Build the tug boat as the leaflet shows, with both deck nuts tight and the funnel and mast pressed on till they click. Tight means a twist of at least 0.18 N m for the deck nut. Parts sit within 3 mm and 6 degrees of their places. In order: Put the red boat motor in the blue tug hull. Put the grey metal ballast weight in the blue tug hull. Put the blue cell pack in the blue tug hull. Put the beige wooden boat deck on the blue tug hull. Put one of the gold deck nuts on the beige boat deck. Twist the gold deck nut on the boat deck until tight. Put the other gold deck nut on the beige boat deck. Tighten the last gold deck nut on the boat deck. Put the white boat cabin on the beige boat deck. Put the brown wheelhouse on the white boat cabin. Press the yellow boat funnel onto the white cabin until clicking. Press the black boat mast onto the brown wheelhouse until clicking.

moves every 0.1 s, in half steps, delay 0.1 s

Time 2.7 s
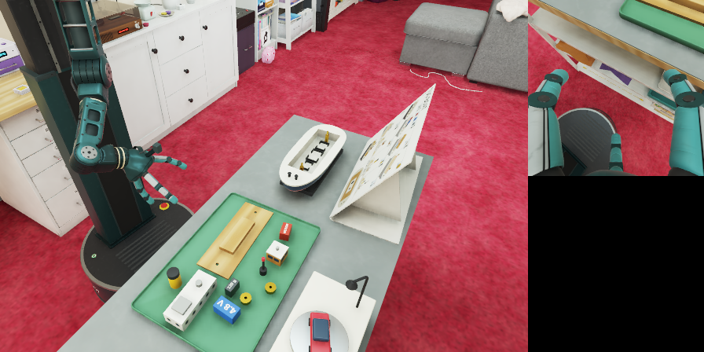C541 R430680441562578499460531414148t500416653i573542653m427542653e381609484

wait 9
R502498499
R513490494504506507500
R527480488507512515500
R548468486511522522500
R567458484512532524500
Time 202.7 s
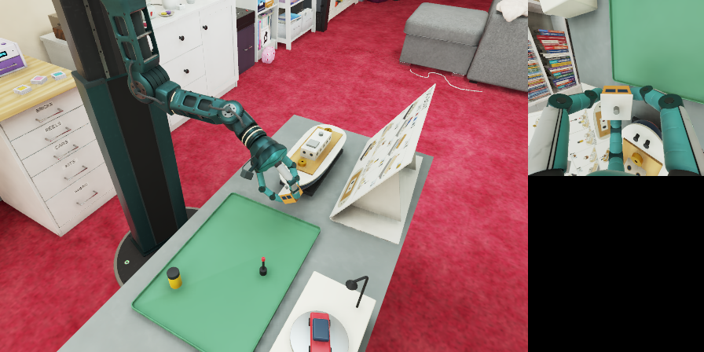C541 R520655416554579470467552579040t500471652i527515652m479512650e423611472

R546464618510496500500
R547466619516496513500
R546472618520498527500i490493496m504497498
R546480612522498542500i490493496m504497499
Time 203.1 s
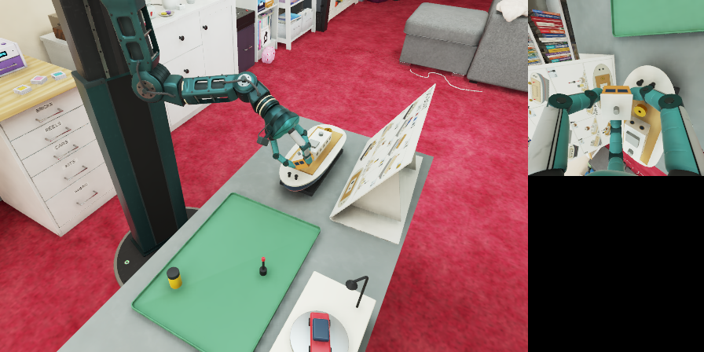C541 R529647441553582477465546582040t500471652i527515652m479512650e425611474

R546488602525498552500i490493496m504497499
R543498586526498559500i490492496
R536502566522498557500i490492496m504497498
R524506542518498547500i490492496m504496498
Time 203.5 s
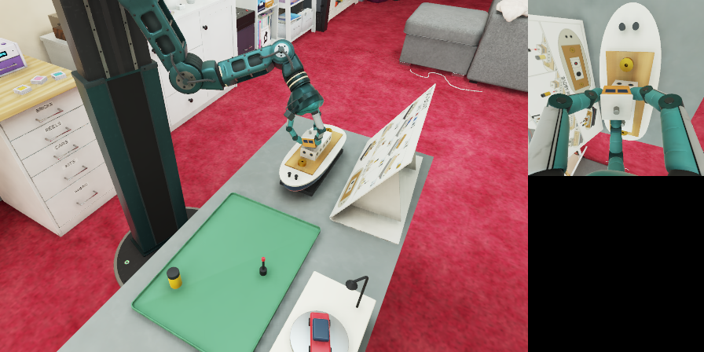C541 R537646461519598492453516587040t500471652i527515652m479512651e449605476

R515506521512500534500i490492496m504496498
R506504508i490492496m504497498
Ri490492496m504497498
R497500500i491492496m504496498
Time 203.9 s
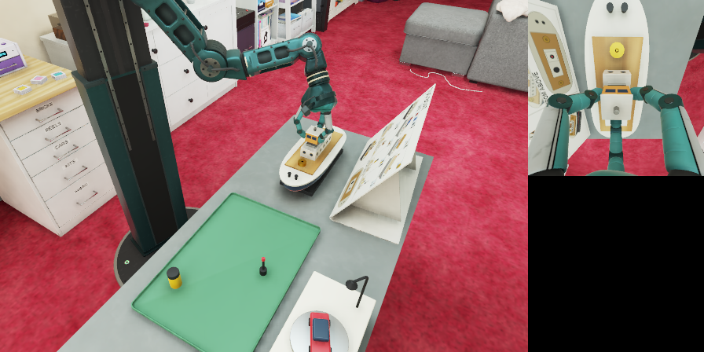C541 R540647466499600499452500588040t500471652i527515652m479512651e466597478

Ri491492496m504496498
Ri491492496m504496498
Ri491492496m504496498
R500506500i491492496m504496498
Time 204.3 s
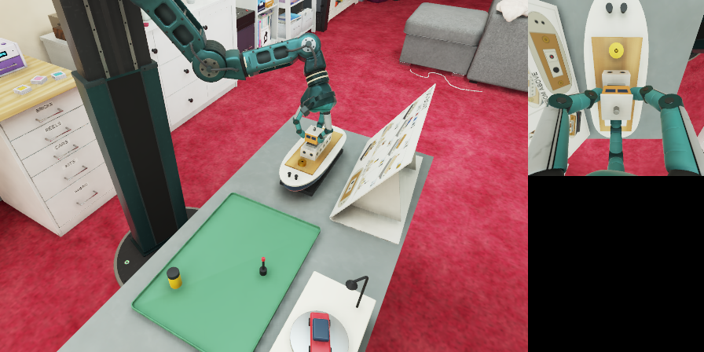C541 R539647466500600499452501587040t500471652i527515652m479512651e466597477

R500510500498498501500i491492496m504496498
R500514500i491492496m504496498
R500514500i491491496m504496498
R500514500i491491496m504496498
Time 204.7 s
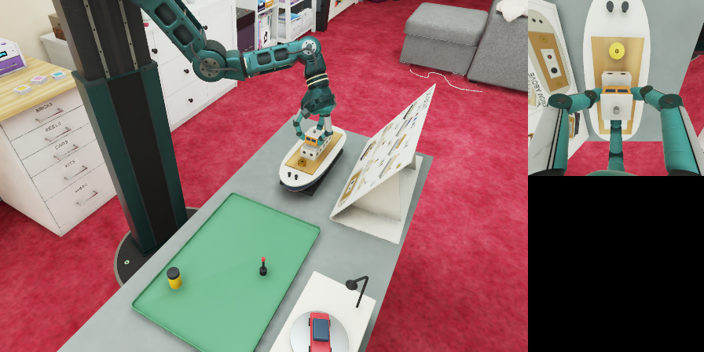C541 R539650466499600499451501587040t500471652i527515652m479512651e466597478

R500514500i491491496m504496498
R500510500i491491496m504496498
Ri491491496m503496498
Ri491491496m503496498
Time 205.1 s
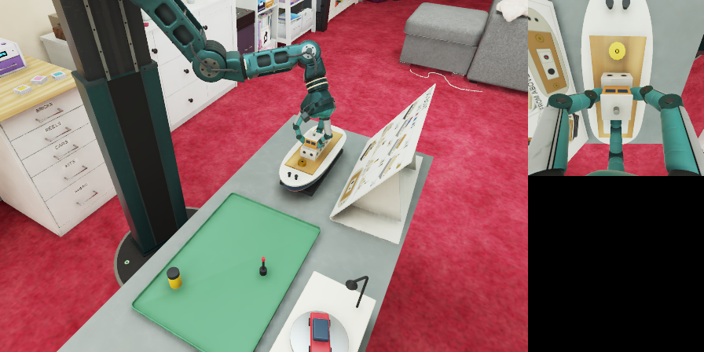C541 R539652466499600499451501587040t500471652i527515652m479512651e465597478

Ri491491496m503496498
Rt500507498i493493497m503497499
R500500500t500503499i497497499m501499500
Rt500499500i501500500m499500500
Rt500499500
Rt500498500i501501500m498501500
Rt500498500i502501500m498501500
Rt500495500i504503500m494503501
Rt500494500i506503500m492505501
Rt500495500i504502500m492505501
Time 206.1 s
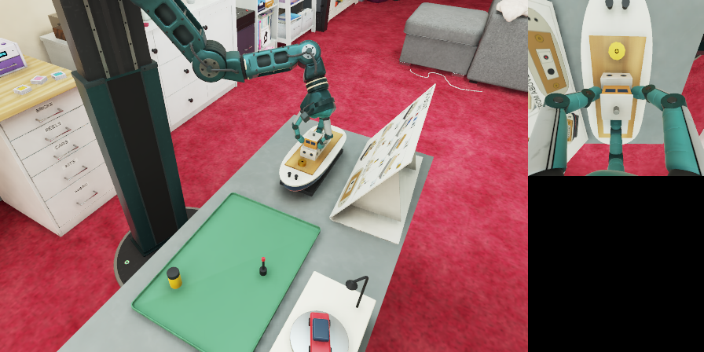C541 R539652466499600499451501587050t500466652i531518652m475515651e465597478

hold
R500496500m497502501
R500480500m498501501
R500464500
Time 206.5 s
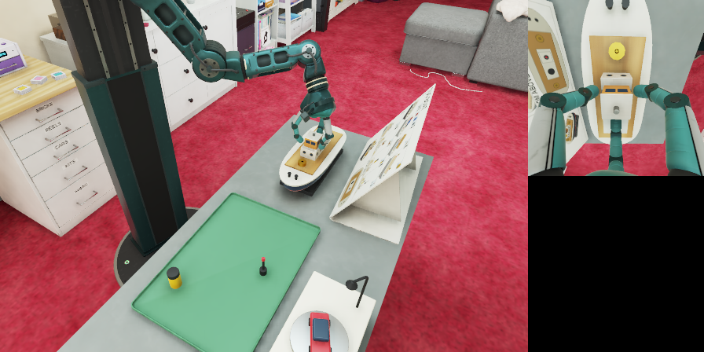C541 R539651466499600499451501587060t500462652i533519652m468519652e465597478

R500454500
R500454500
R500470500
R500488500
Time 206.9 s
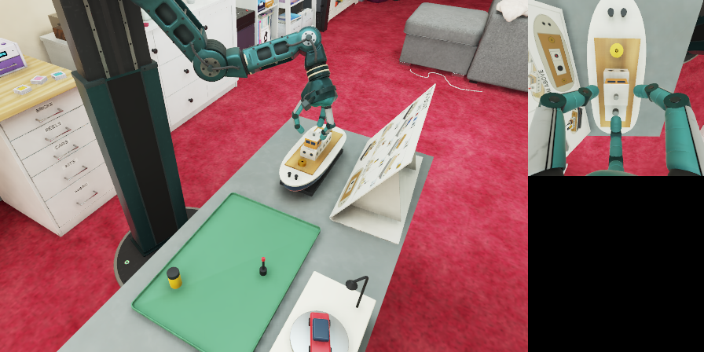C541 R539642466500600499451501587060t500462652i533519652m467519653e466597478

hold
hold
R485500492495502488500t500497500i502501500m498501500
R463498481493506472500t500493500i505503500m494503500
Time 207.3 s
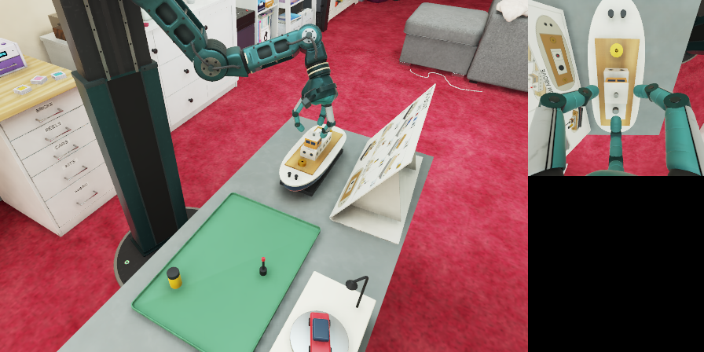C541 R539642466500600498451502587060t500462652i533519652m467519653e466597478

R441500463490508459500t500494500
R426502445485510450500
R418506423481514448500
R419508406480516451500
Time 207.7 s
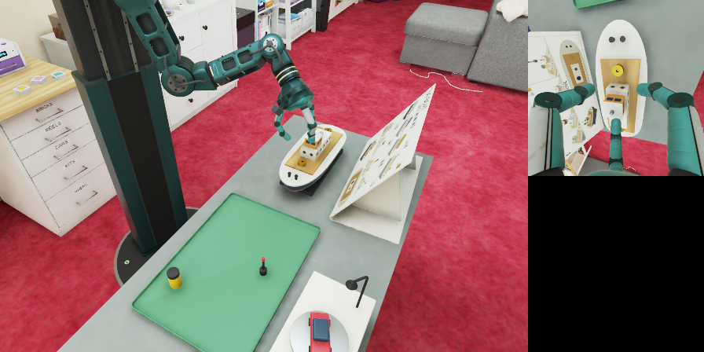C541 R527642456530595488461524589072t500456652i538522652m462522653e444607476

R425512394479516463500
R430514387480516473500
R431514386480518483500
R430512387483518488500
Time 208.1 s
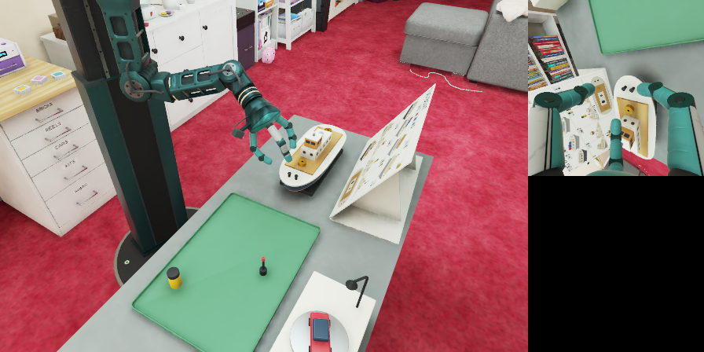C541 R512644433550582471479544587072t500456652i538522652m462522653e416611475

R425514388485516497500
R422516390487516503500
R418518394492516509500
R411520399497516513500
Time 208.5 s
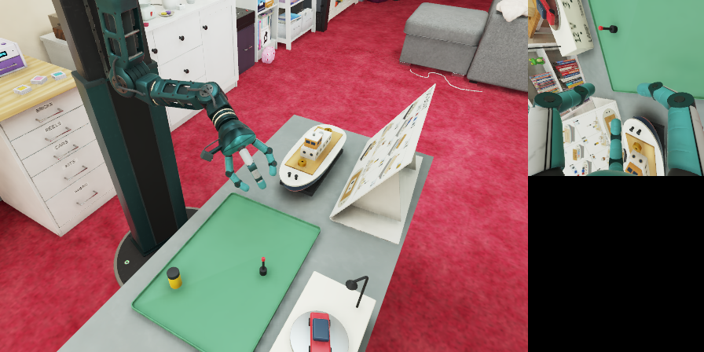C541 R496646410547577458490552585072t500456652i538522652m462522653e409610479

R407522403502516514500
R403522409507516518500
R399526410514514523500
R399530412520514525500
